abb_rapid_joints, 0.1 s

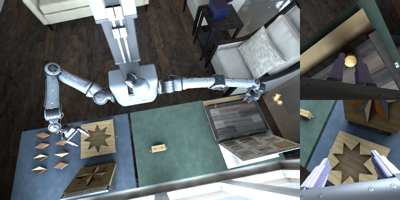R joints 49 134 -49 131 -40 45 -89, 293 -437 219, 35 45 -82, 56 -80 -20, 94. L joints 134 75 127 30 24 65 76, 170 930 57, 2 6 -100, 71 70 5, 26. Torso joints 308. Base. Camera 582 48 1331, -41 4 -91, 17 98 -4
T_ROB_R: MoveAbsJ [48.6,134.4,-49.4,131.3,-39.9,44.5,-89.5], vmax, fine, tool0;
T_ROB_R: g_MoveTo 94.0;
T_ROB_L: MoveAbsJ [134.1,75.3,127.0,30.0,24.1,64.7,76.3], vmax, fine, tool0;
T_ROB_L: g_MoveTo 26.4;
Set_torso [307.9];
Set_base [0.0,0.0,0.0];

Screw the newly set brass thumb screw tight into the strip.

T_ROB_R: MoveAbsJ [48.6,134.3,-49.3,131.4,-39.9,44.4,-89.3], vmax, fine, tool0;
T_ROB_L: MoveAbsJ [127.5,77.3,131.2,24.9,30.5,65.9,55.9], vmax, fine, tool0;
T_ROB_L: g_MoveTo 0.4;
Set_base [0.0,0.1,0.0];
